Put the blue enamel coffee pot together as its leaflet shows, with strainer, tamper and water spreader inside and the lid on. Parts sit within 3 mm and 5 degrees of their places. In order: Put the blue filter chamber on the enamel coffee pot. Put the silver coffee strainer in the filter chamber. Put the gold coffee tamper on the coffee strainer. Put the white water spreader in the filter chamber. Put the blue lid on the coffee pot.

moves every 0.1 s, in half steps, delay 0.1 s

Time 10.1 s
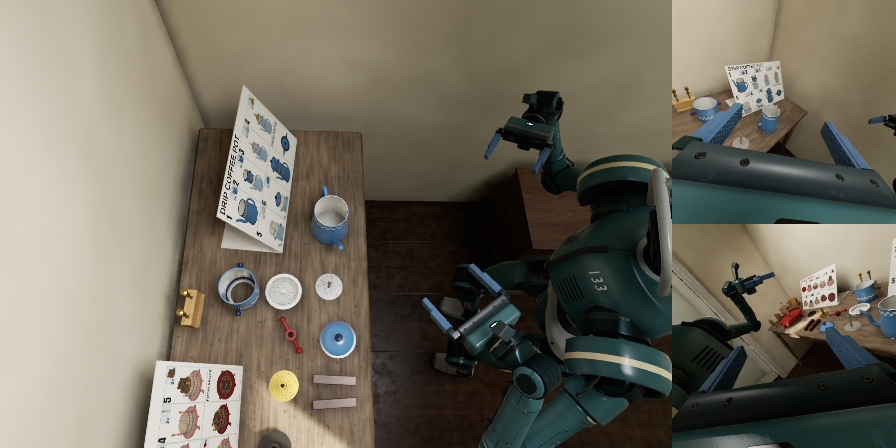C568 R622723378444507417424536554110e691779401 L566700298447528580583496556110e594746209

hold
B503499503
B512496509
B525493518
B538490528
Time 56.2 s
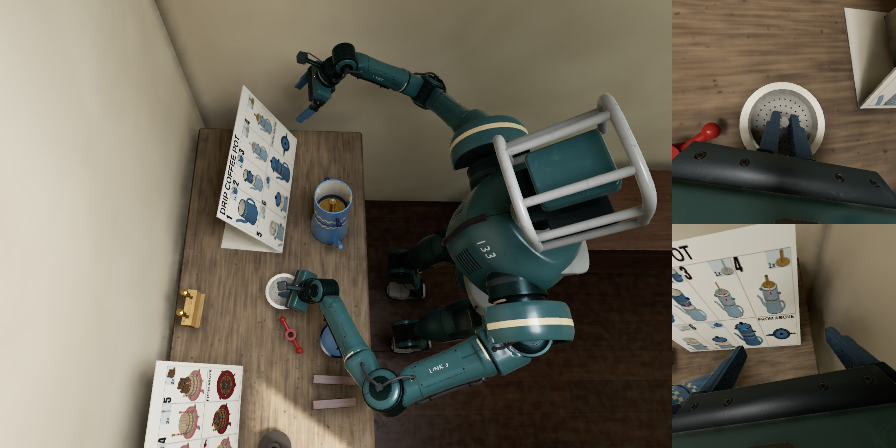C568 R487756446443582497495500600110e584748454 L476812318444581517530500595013e539738248

L501438501e494460483
L503408506e491446480
L509398511501504499500e491442483
L516392518500506500500e494444483
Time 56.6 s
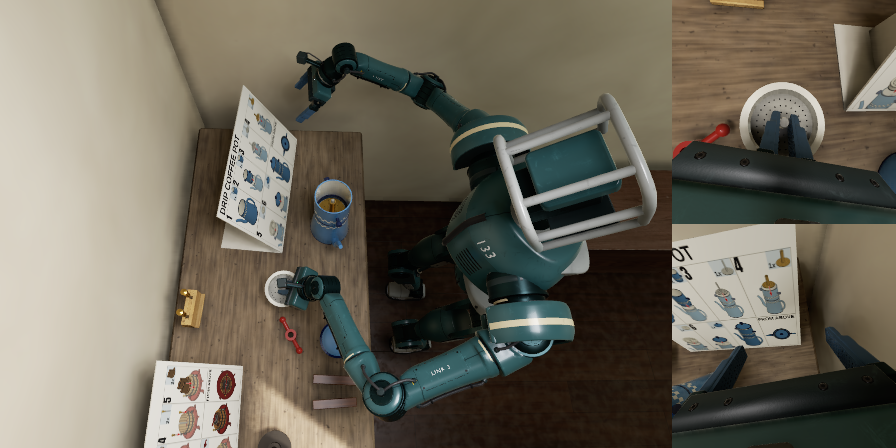C568 R487756446443582497495500600110e584748454 L477799319443581518530500595013e537729244

L523392525500510500500e494442489
L533400535500512500500e493446499
L537404542500514500500
L546408551500518500500
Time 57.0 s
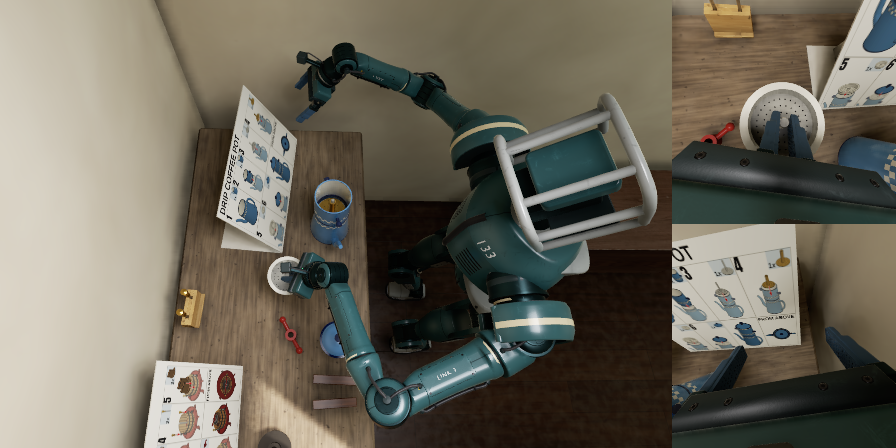C568 R487756446443582497495500600110e584748454 L482777325445580522537500593013e536718243

L550416555500518500500
L554418559500520500500
L557422562500520500500
L560426565500522500500e490454535
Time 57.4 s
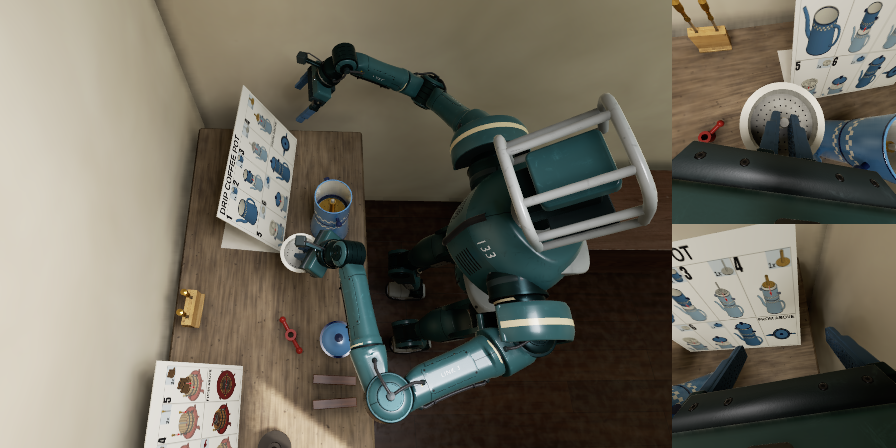C568 R487756446443582497495500600110e584748454 L491761335448580528548500588013e535712246

L561432566501522499500e492456537
L566440570501522499500
L570456574500524500500
L571486576500522500500
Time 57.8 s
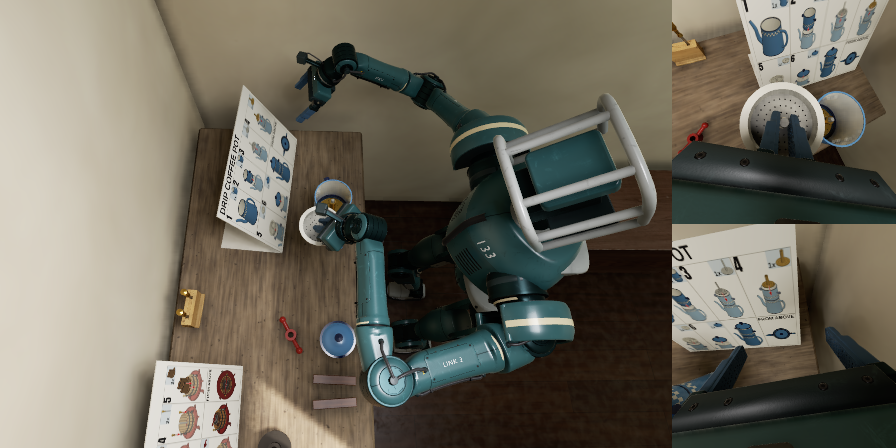C568 R487756446443582497495500600110e584748454 L506746351454580537563500578013e532702257

L568516570500520500500
L551538553500512500500
L533544535500506500500
L516530515
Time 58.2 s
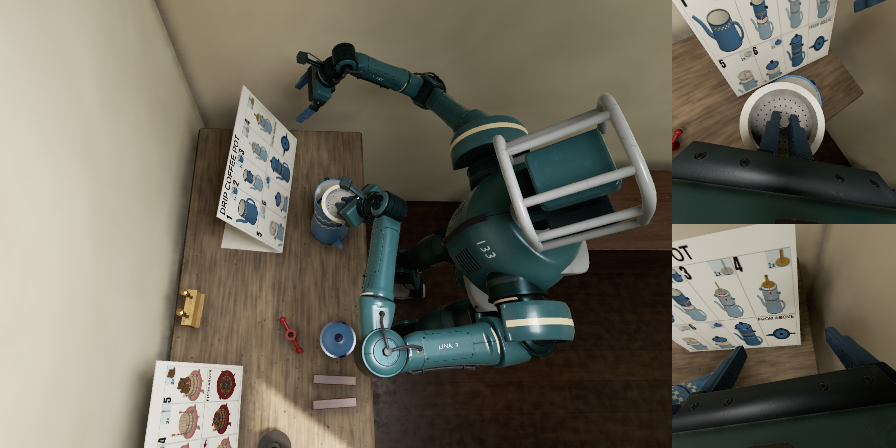C568 R488756446443582497495500600110e584748454 L518750364458581542571500570013e530705268

L504512504501502499500
hold
hold
hold
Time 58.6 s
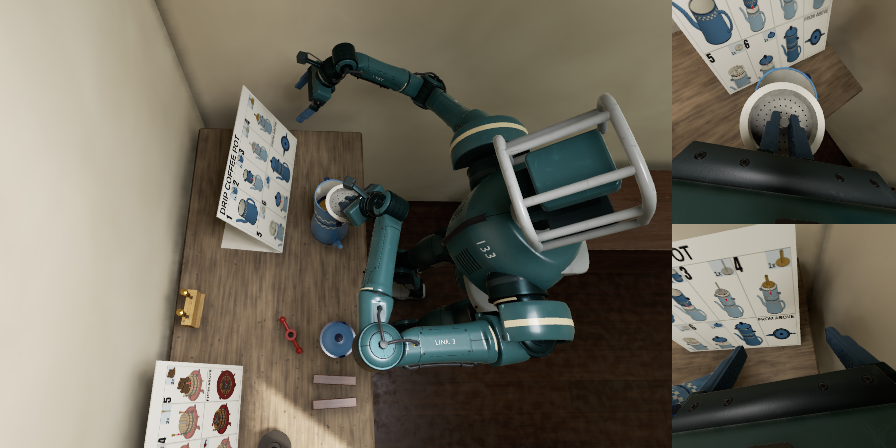C568 R487756446443582497495500600110e584748454 L519752365459581543572500569013e530706268

L485500516491500494500
L469502531484500487500
L462502541483500483500
L468504536484500485500
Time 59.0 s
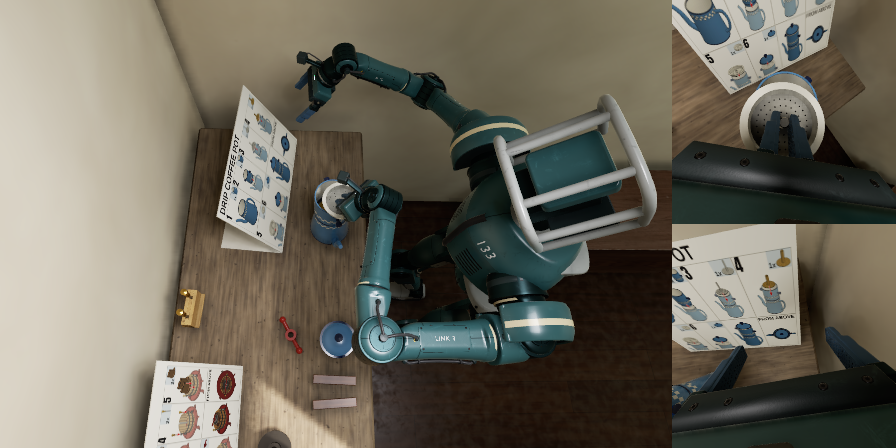C568 R487756446443582497495500600110e584748454 L515753370465586537572500569013e530705276

L482502521
hold
L500498500500500500500
hold
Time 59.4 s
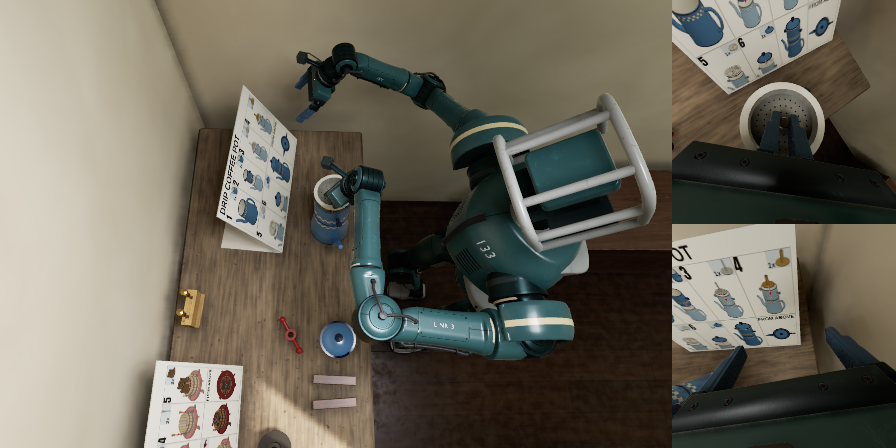C568 R487756446443582497495500600110e584748454 L512753373469590532572500569013e530705281

hold
L500500500
L500504500
L500510500
L497510503
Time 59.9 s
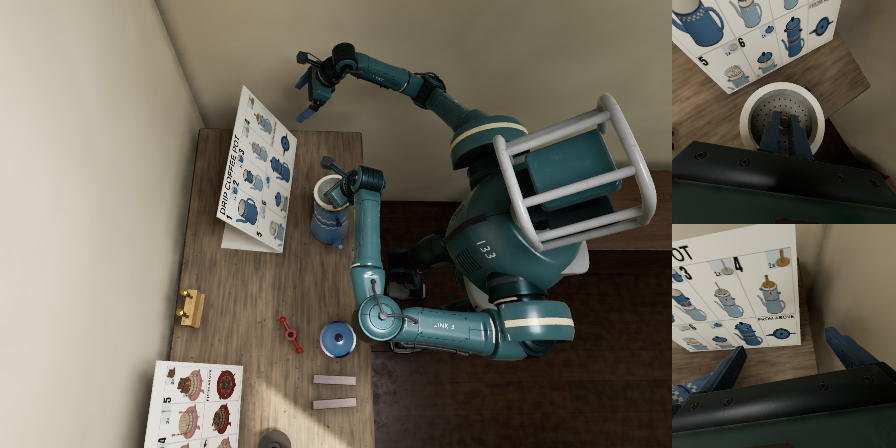C568 R487756446443582497495500600110e584748454 L512754373470590532572500569013e530705281

L496506504
L494504506
L496506504501500501500
L499508501503500503500
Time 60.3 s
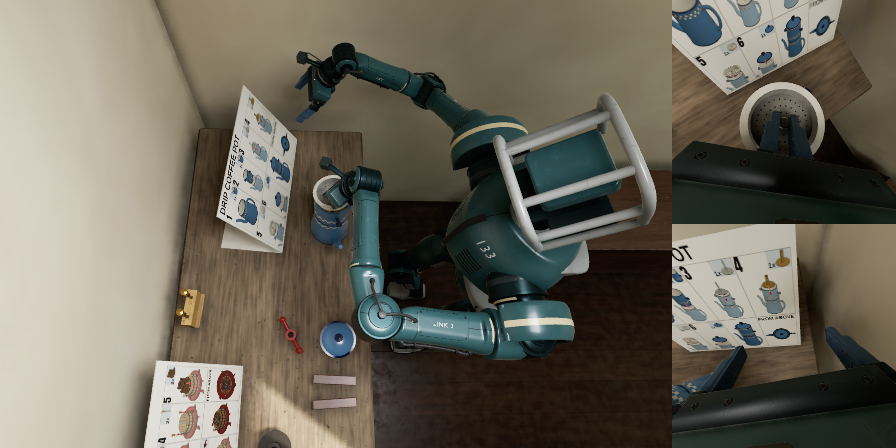C568 R487756446443582497495500600110e584748454 L511755374470590532572500569013e530706282

L500510500504500504500
L499510499506500506500
L499510499507500507500
L501510499509500508500
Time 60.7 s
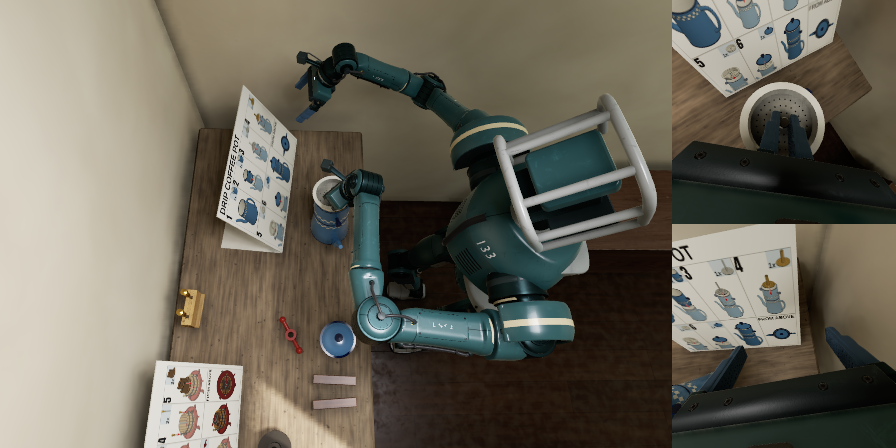C568 R488756446443582497495500600110e584748454 L511757374466587535572500569013e530707279

L501510499509500508500e498502487
L501508499509500508500
L501508499509500508500
L501510499506500506500
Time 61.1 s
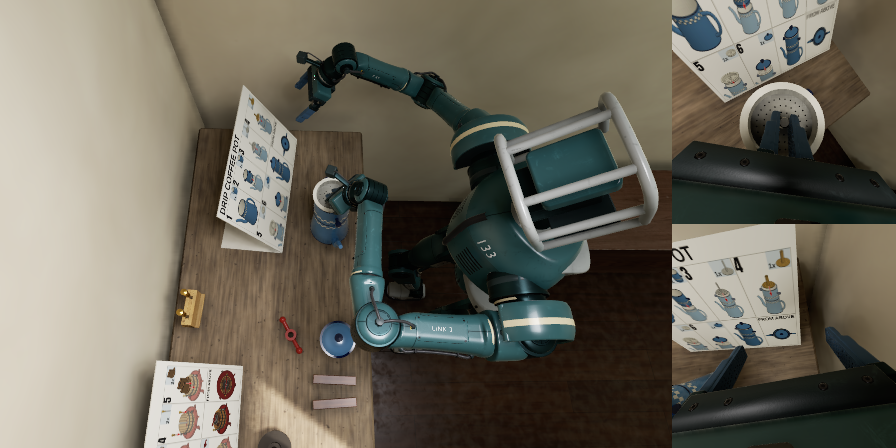C568 R487756446443582497495500600110e585748454 L511759374461583540572500569013e529708277

L501508499504500504500
hold
hold
L500502500
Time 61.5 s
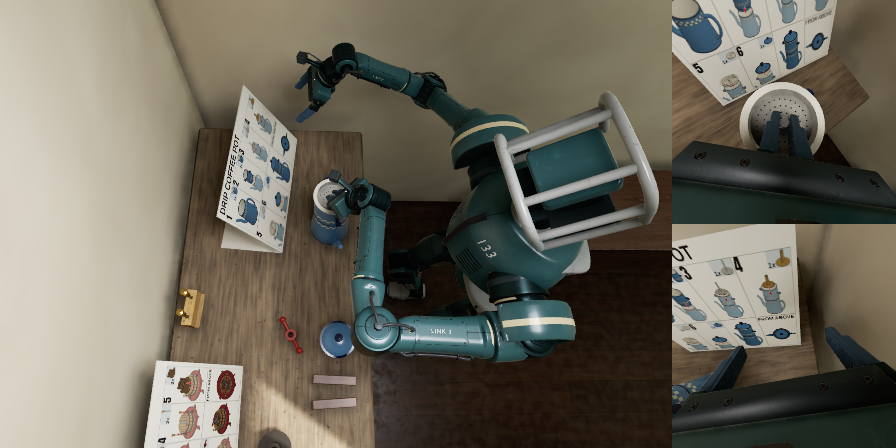C568 R487756446443582497495500600110e585748454 L512760374459581543572500569013e529709276

hold
L500502500500500500513
hold
hold
hold
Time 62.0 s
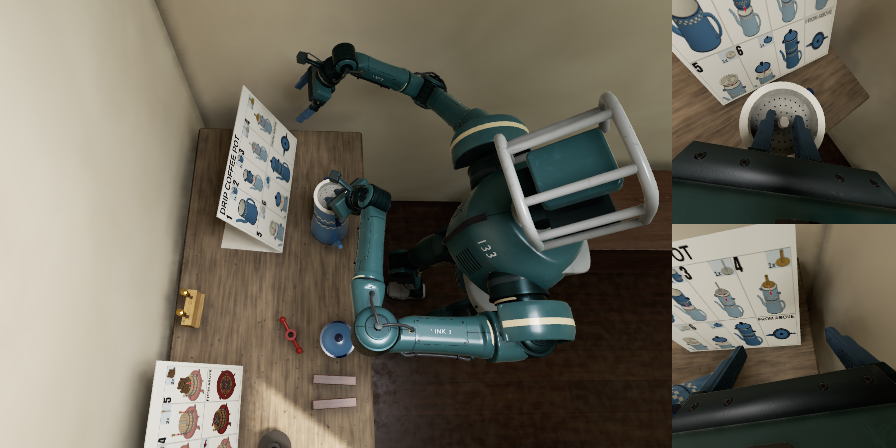C568 R487756446443582497495500600110e585748454 L512760374459581543572500569026e529710276

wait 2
L500470500
L499444493500500500503
L500448463500498500500
L502472429500496500500
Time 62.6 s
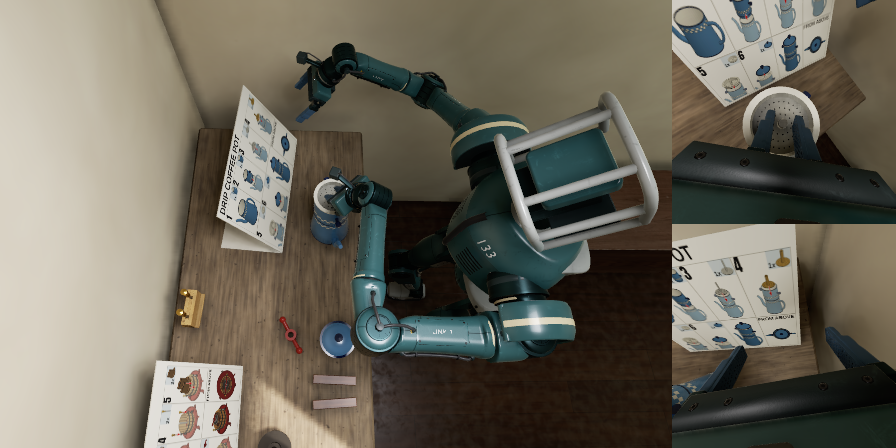C568 R487756446443582497495500600110e585748454 L511753372459581543572500569029e530705273

L504498402500496500500
L504518394499496499500e515506399
L503530391499496499500e523508394
L503532391499494499504e530512392
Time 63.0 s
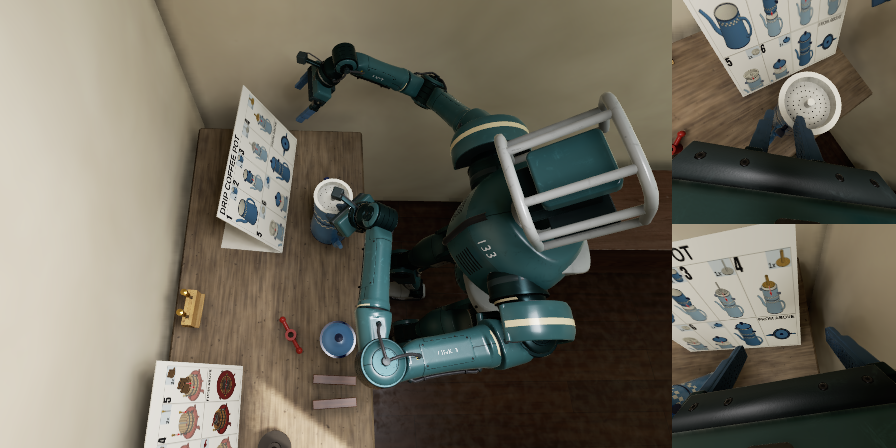C568 R487756446443582497495500600110e584748454 L512754353458581541570500571029e533706252

L506532391500494497500e539514395
L506534391497496497506
L505534395499496499500
L505536395499494499500
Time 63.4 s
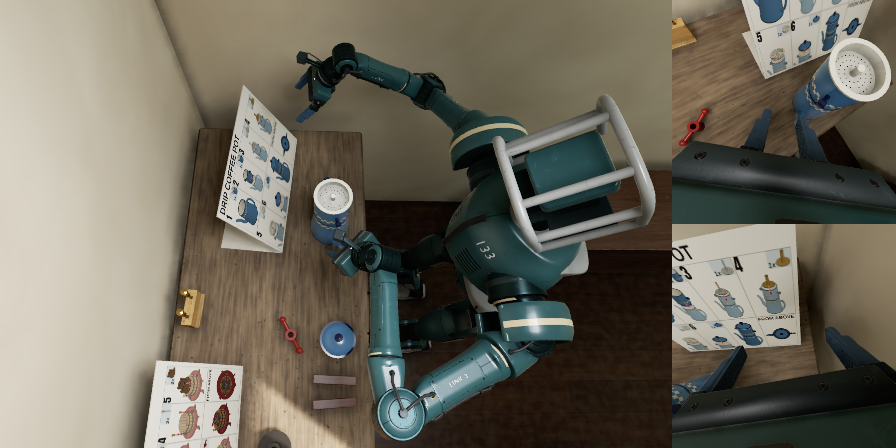C568 R488756446443582497495500600110e584749454 L513760330457581539568500573035e542710231

L506538397499494499500e567516415
L506542394497494497505e574510419
L508546398499492499500
L508550401499492499505
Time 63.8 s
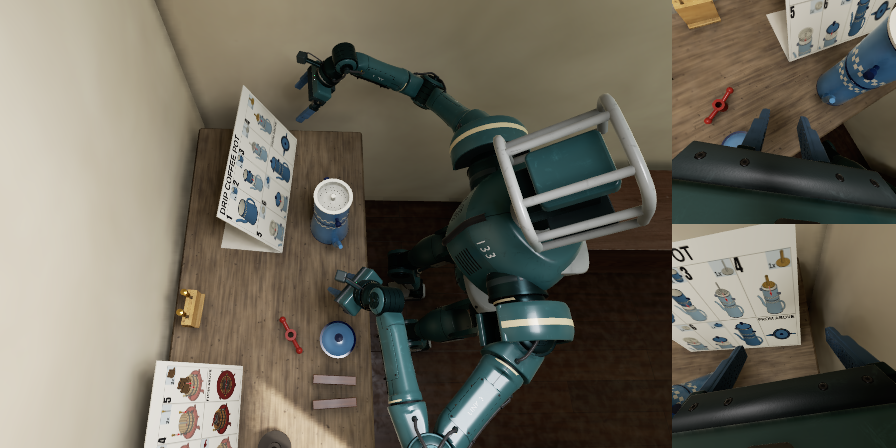C568 R487756446443582497495500600110e584748454 L515767311456582537565500576040e554712218

L508558407499492499500
L509566414497490497500
L509580428497490497500
L508590441499490499500
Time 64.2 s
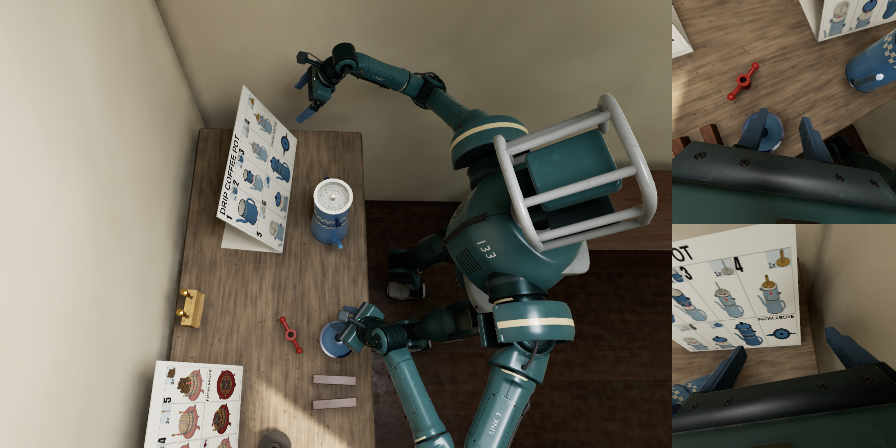C568 R488756446443582497495500600110e584748454 L517781289455583533559500581045e573718204

L505580458499494499500e521522493
L504564470499496499503e508512497
L501534484
L500512494
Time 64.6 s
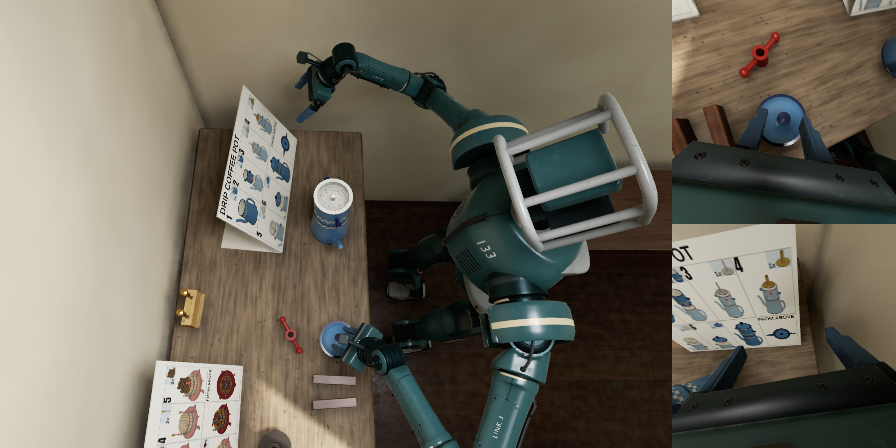C568 R487756446443582497495500600110e584748454 L518797281454584530556500583048e576722203

hold
hold
hold
L494512511
L490526521
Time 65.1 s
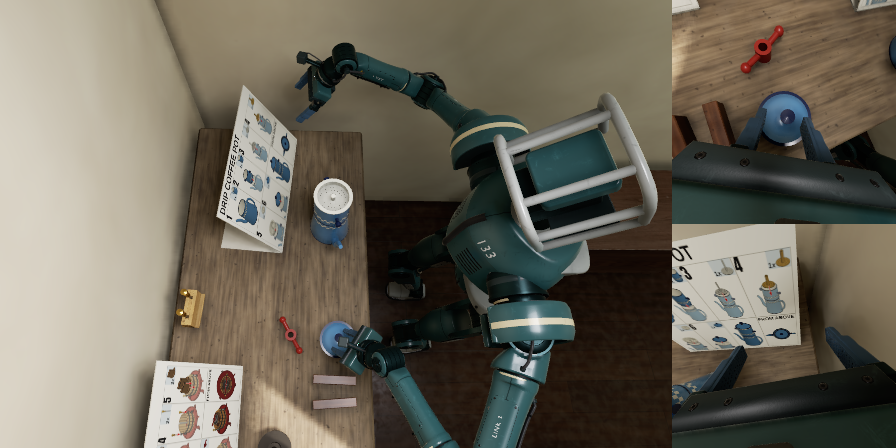C568 R487756446443582497495500600110e584748454 L518797281454584530556500583048e575722204

L493538518
L496538507
L500524500
hold
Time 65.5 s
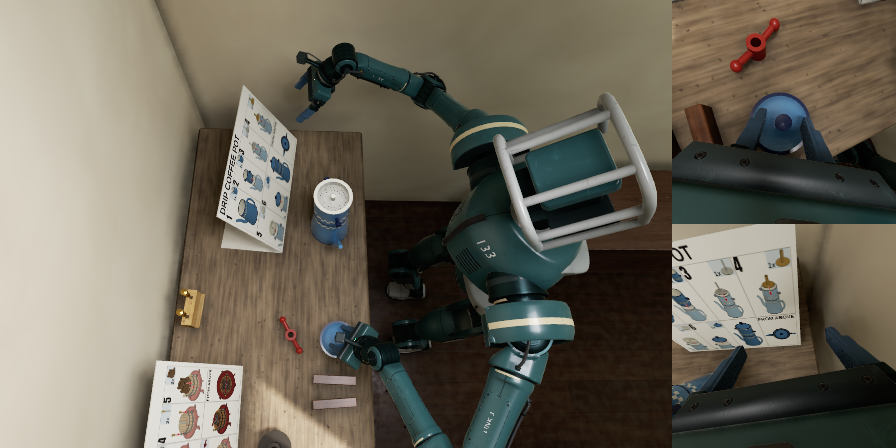C568 R487756446443582497495500600110e584748454 L516804284454584530556500583048e571727206

hold
L500500500
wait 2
L500500500500500500460
L500500500500500500460
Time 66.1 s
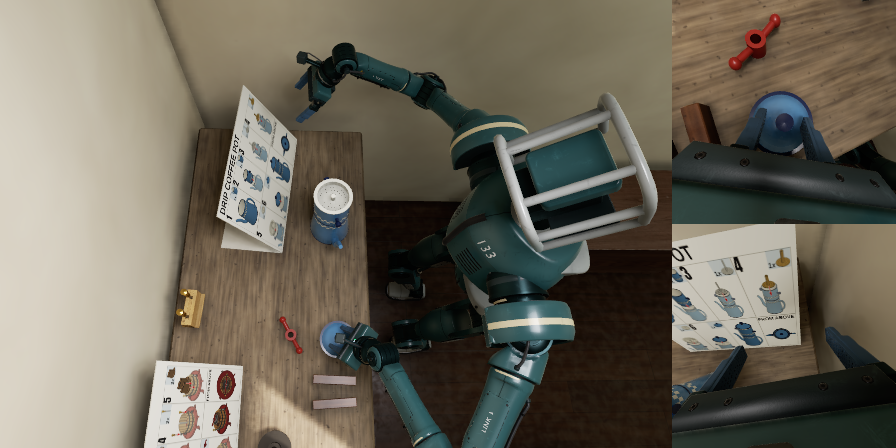C568 R487756446443582497495500600110e584748454 L516805284454584530556500583048e572727206

L500500500500500500460
L500500500500500500467
hold
hold
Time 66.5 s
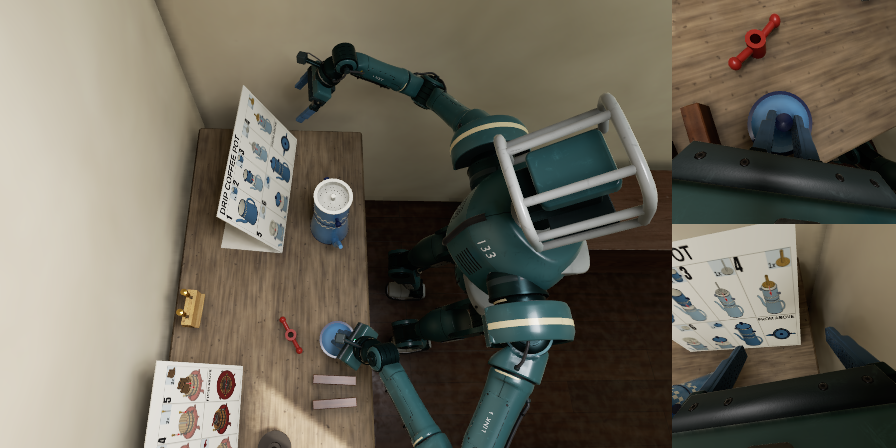C568 R487756446443582497495500600110e584748454 L516805284454584530556500583023e572727206

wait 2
L499470501
L499440507
L500418528500502500500e490466499
L502414549500504500500e470466510
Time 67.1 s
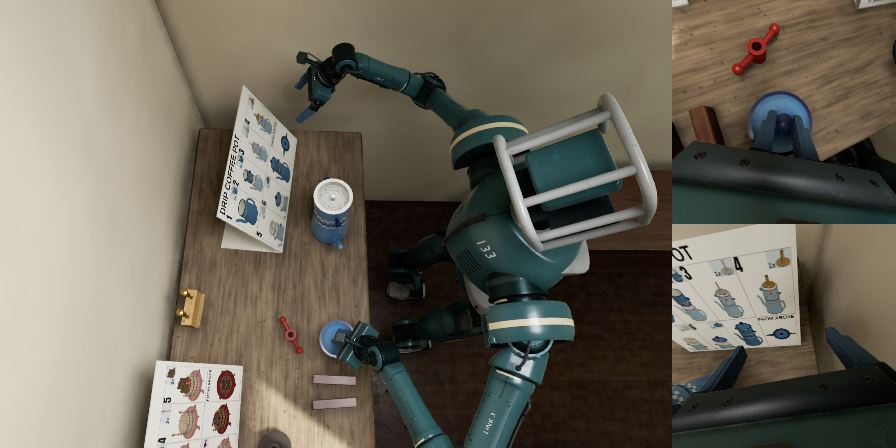C568 R487756446443582497495500600110e584748454 L516797285454584530556500583022e572723206

L500414568500506500500
L501416576500506500500
L503418579500506500500
L502420578500506500500
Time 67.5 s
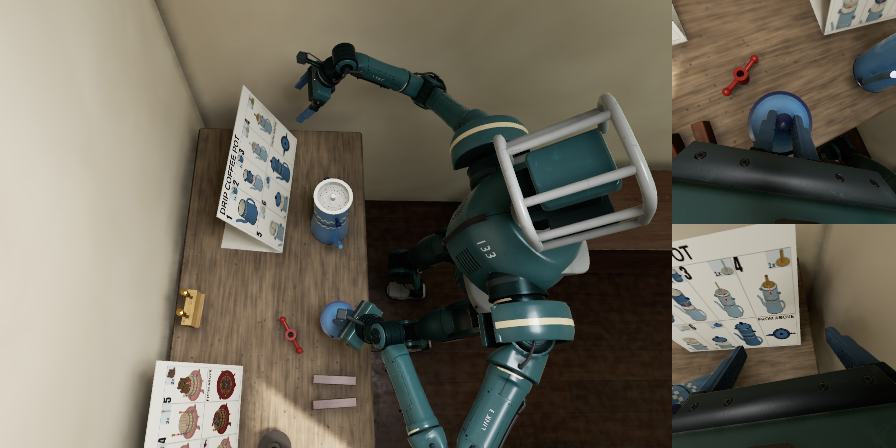C568 R487756446443582497495500600110e584748454 L517779299456584532559500581022e560717212

L502420578500508500500e437462553
L499420578500508500500e441456557
L501420579501506501500e444452565
L502422581500506500500
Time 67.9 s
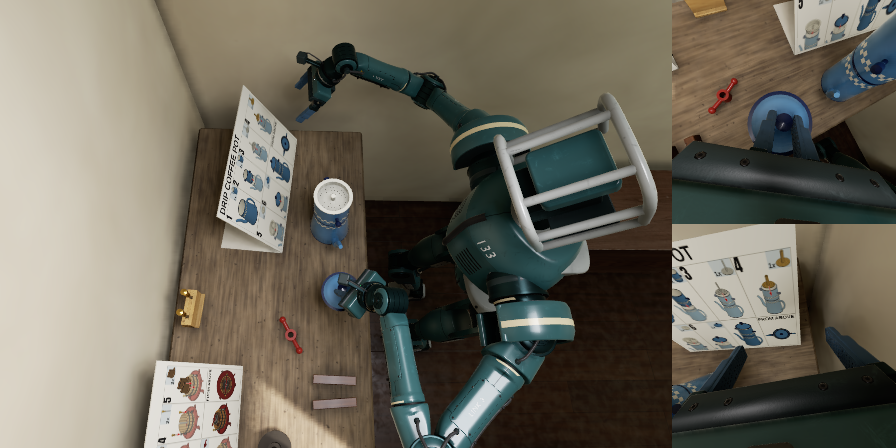C568 R487756446443582497495500600110e584748454 L517762315457584534563500578022e548709224

L501424582500506500500
L502428583500506500500
L501430588501506501500
L501434591501508501500e469456582
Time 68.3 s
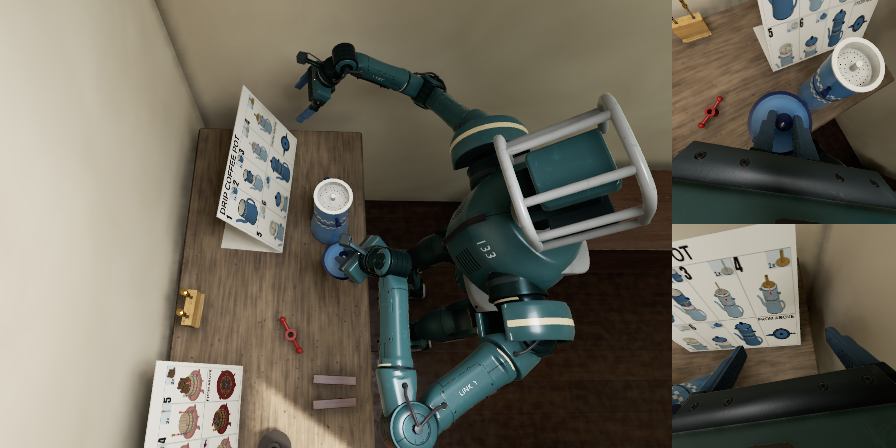C568 R487756446443582497495500600110e584748454 L517747332459584536566500575022e538700240

L502444598501508501500e474458589
L502458600500508500500
L502486603501506499500
L502514598503506500500
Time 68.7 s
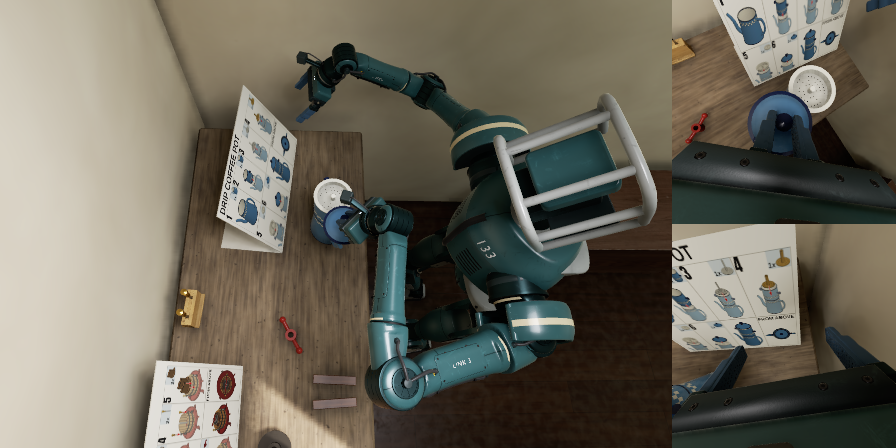C568 R488756446443582497495500600110e584748454 L518736353461584538570500571022e533693260

L502538575501504501500
L502544547
L500530520501502501500
hold
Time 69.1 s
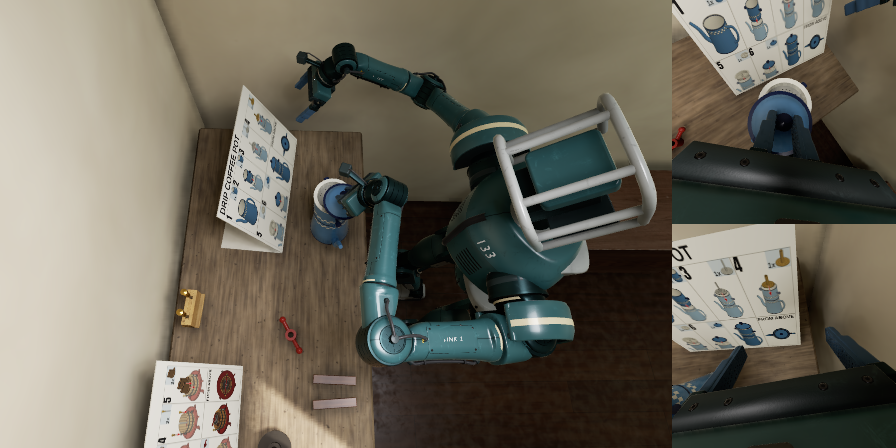C568 R487756447443582497495500600110e584748454 L518743367462584539572500570022e531697271

hold
hold
hold
L486502514493500493500
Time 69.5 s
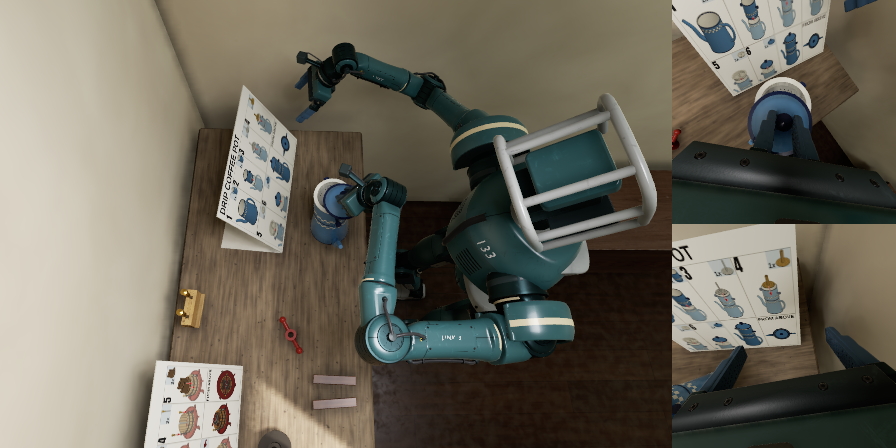C568 R487756446443582497495500600110e584748454 L518744367462583540572500569022e531697270

L472504528486500486500
L468506536484500485500
L473508530487500487500
L486504517493500493500
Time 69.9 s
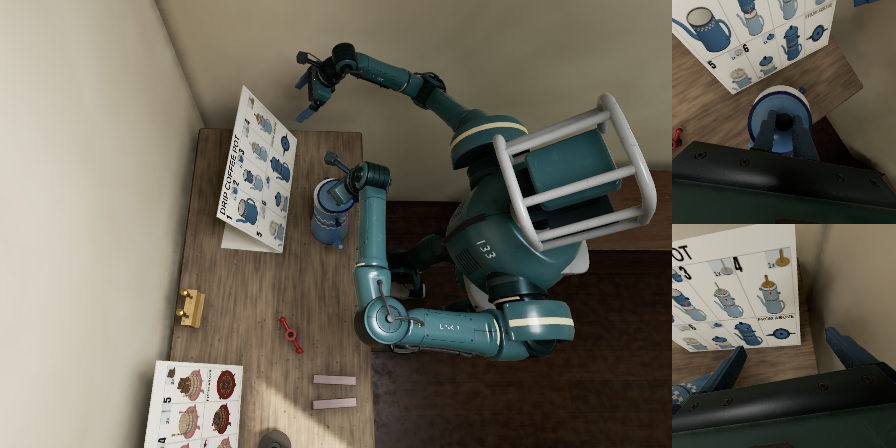C568 R487756447443582497495500600110e584748454 L513745373470590532572500569022e531697278

L494500506497500497500
hold
hold
hold
L500504500
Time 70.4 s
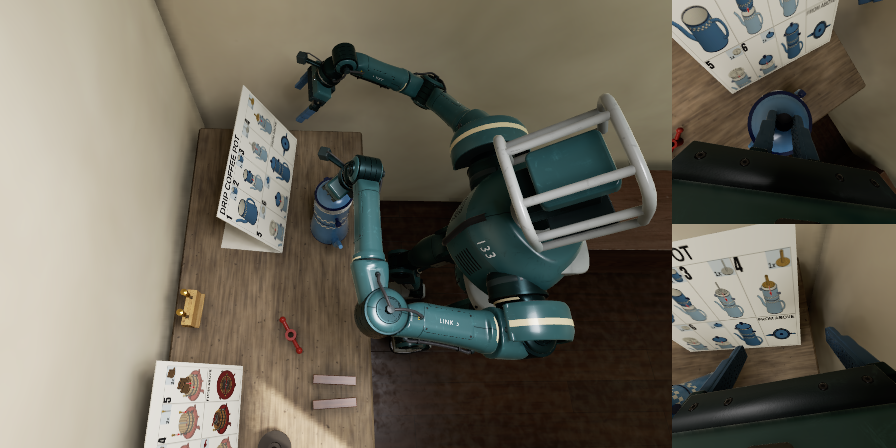C568 R487756446443582497495500600110e584748454 L511745374472591530572500569022e531698283

L501508501
L500510503
L497506503
L497504503503500503500
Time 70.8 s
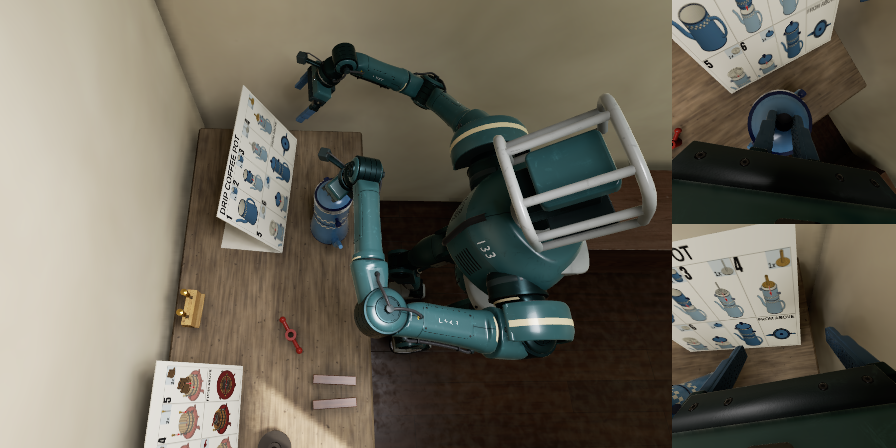C568 R487756446443582497495500600110e584748454 L511747374472591530572500569022e531698283

L499504501507500507500
L501504499510500510500
L501504496510500510500
L504504496510500510500
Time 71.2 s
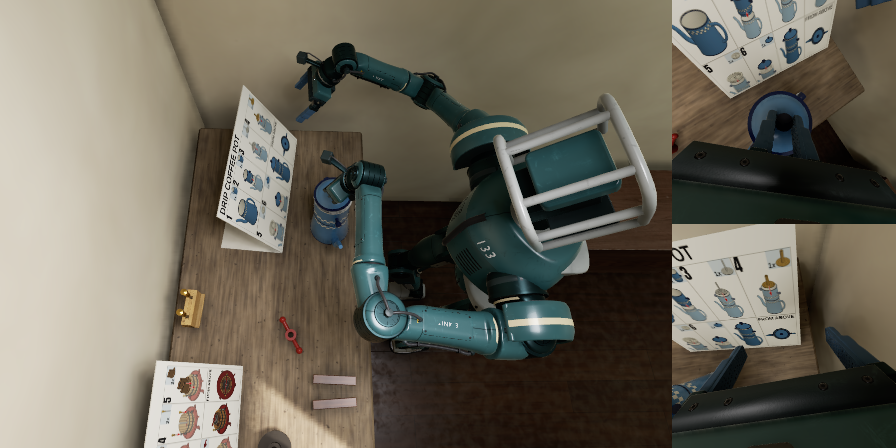C568 R487756446443582497495500600110e584748454 L511748374466587535572500569022e531699280

L506504497510500510500
L504506496507500507500
L503508497
hold
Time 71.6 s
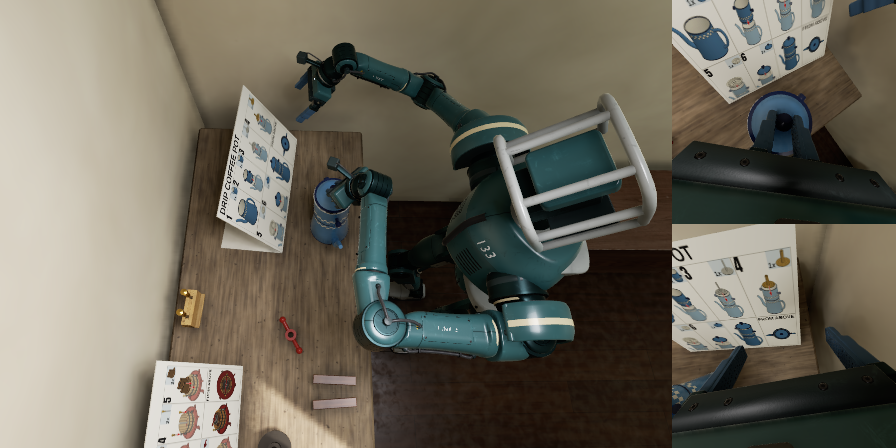C568 R487756446443582497495500600110e584748454 L512749373462584539572500569022e530700277

hold
L501502499500500500500
hold
L500502500
hold
hold
L499502501
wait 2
L500500500
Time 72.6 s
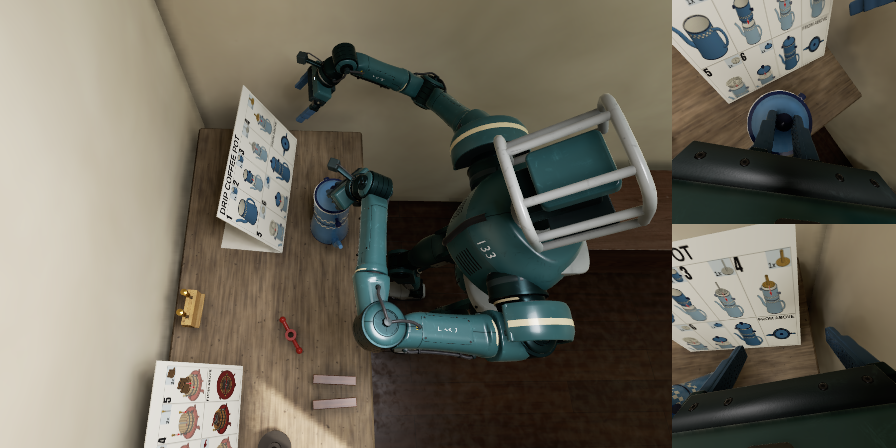C568 R488756446443582497495500600110e584748454 L512749374462583540572500569022e530700277

hold
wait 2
L500500500500500500514
L499500501
hold
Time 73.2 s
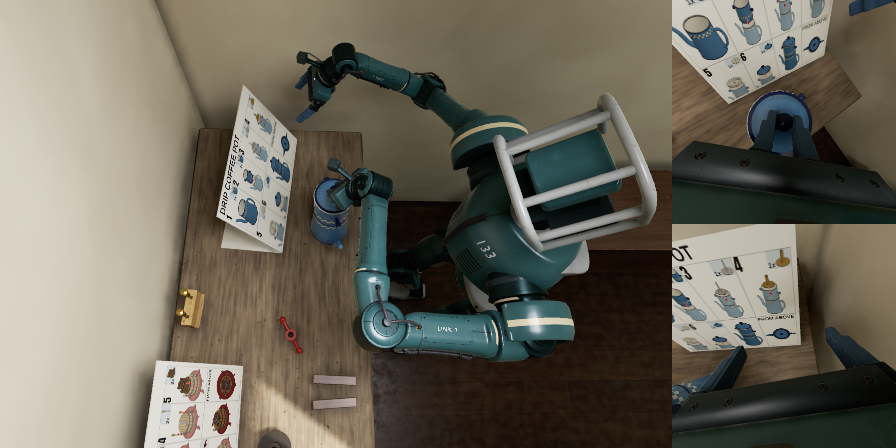C568 R487756446443582497495500600110e584748454 L512749373462583540572500569029e530700277

hold
hold
hold
L501476501
L503452497
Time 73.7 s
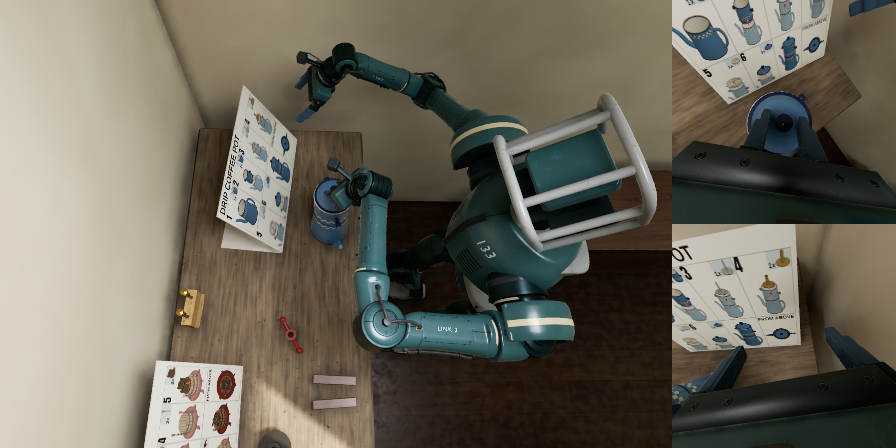C568 R487756446443582497495500600110e584748454 L512749374462584540572500569036e530700277

L518436481
L536440460
L552454444501500501500
L560472433
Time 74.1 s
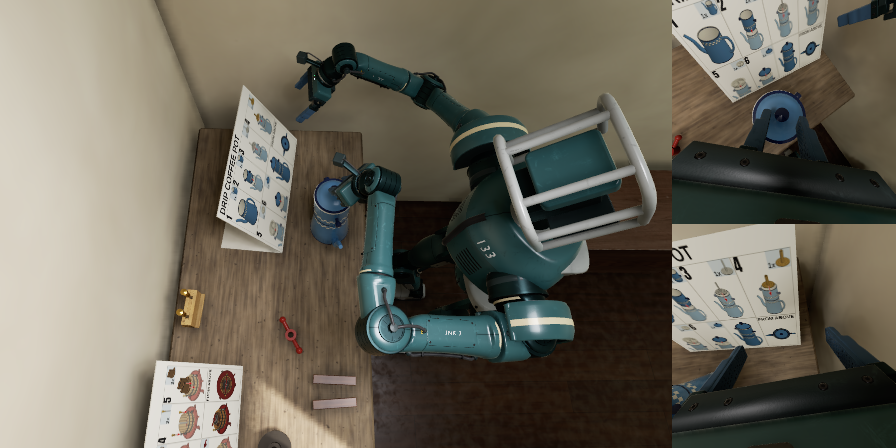C568 R487756447443582497495500600110e584748454 L516738370462583540572500569036e531695273

L566482430501500501500
L565484432501500501500
L553486443
L539490457
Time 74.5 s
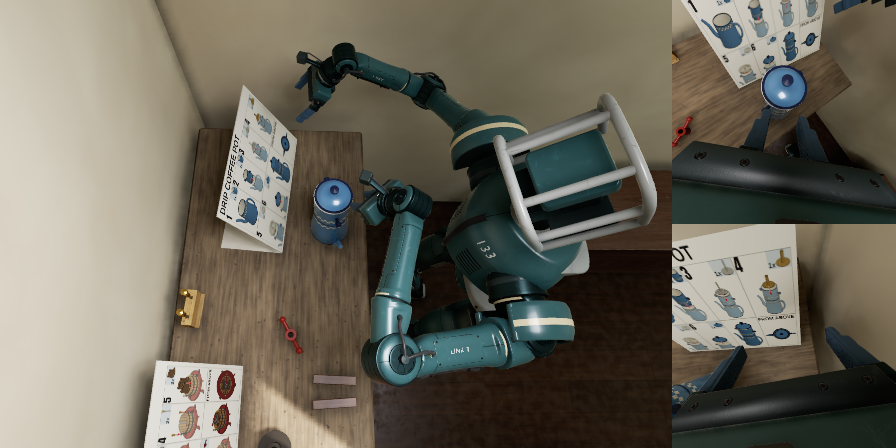C568 R487756446443582497495500600110e584748454 L529733356461582541572500569036e534691260

L520496477500500500500
L507498493
hold
hold
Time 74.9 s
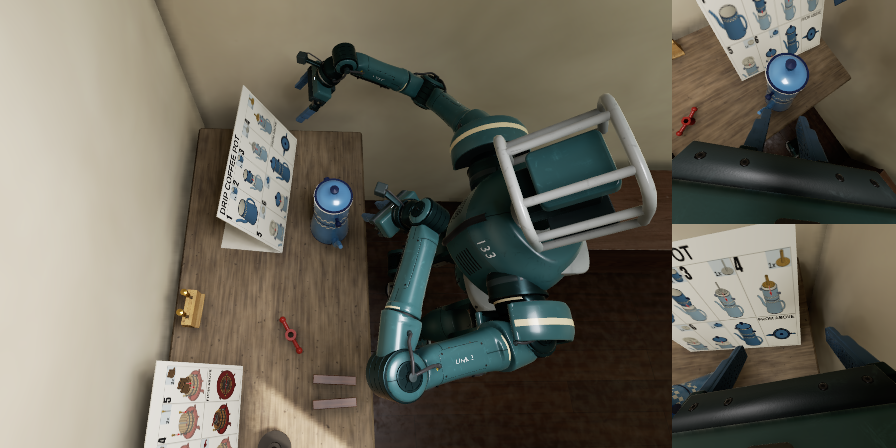C568 R487756446443582497495500600110e584748454 L534731350460582542572500569036e535690256

hold
hold
hold
hold
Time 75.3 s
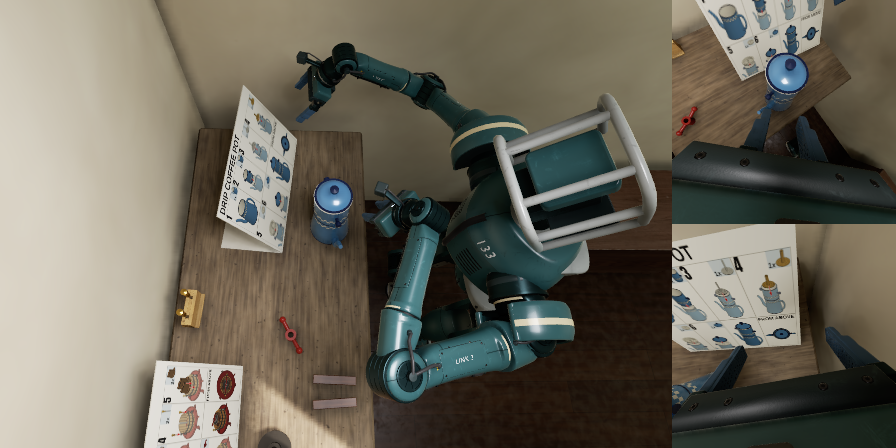C568 R487756446443582497495500600110e584748454 L534731350460582541572500569036e535690256

hold
hold
hold
hold
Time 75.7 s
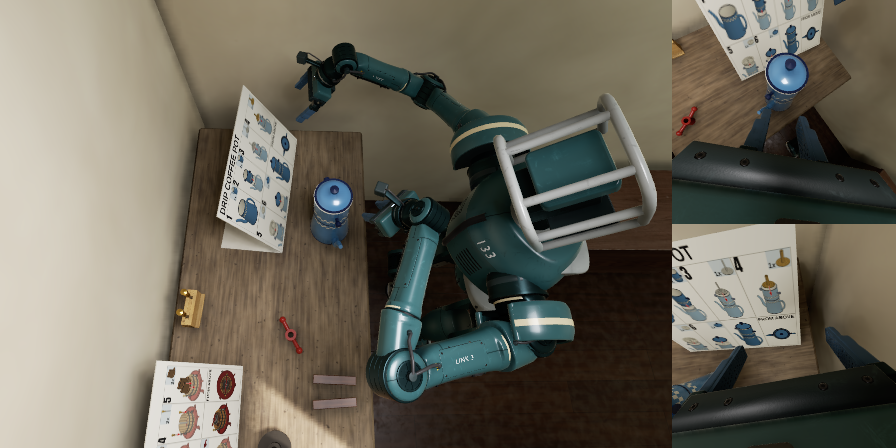C568 R487756446443582497495500600110e584748454 L534731350460582541572500569036e535690256

done
